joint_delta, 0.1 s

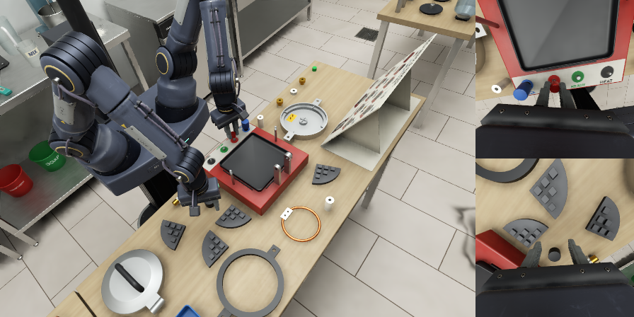R joints -36 47 -24 110 -3 32 60, 419 -87 908, 0 0 -100, -64 -76 0, 54. L joints -4 24 4 137 -46 30 34, 301 178 932, 0 0 -100, -28 -96 0, 19. Torso joints 580. Base. Camera 848 -300 1692, -47 41 -78, 76 64 -12

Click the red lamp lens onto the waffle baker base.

R500500500501500500500500 L497513488502482484514481 B500500500
